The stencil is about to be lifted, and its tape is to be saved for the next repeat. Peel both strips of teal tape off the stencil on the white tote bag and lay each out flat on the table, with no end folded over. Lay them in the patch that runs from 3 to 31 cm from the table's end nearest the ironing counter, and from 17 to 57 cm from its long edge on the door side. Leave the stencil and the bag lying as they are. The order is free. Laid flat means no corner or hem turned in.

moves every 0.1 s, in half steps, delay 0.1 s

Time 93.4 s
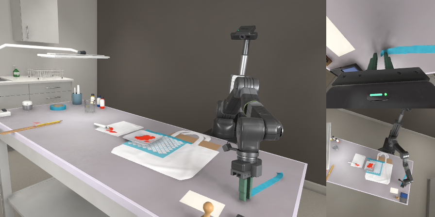C514 R576612409503598481580509560018e599531507

hold
R501482502
R503468505
R512468516503500503500
R525480528506500506500
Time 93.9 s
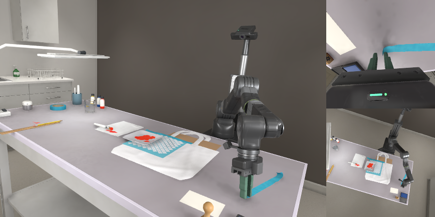C514 R576609410503598481580509560018e600528508

R535492538506500508500
R537500543507500511500
R539502545509500511500
R539502543510500509500
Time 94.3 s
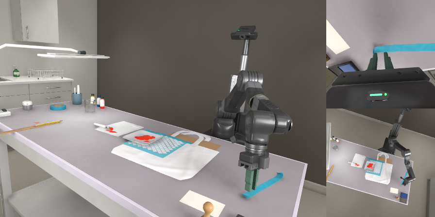C514 R583607416497599486579511560018e605523511

R536502540508500509500
R529502534506502508500
R516500522
R505498510502500501500
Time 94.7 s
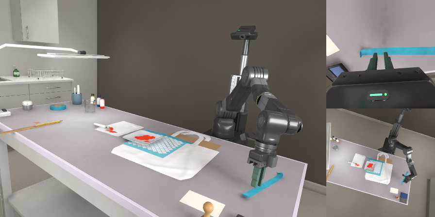C514 R591609424490599492579513560018e611517515

hold
hold
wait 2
R501498502
hold
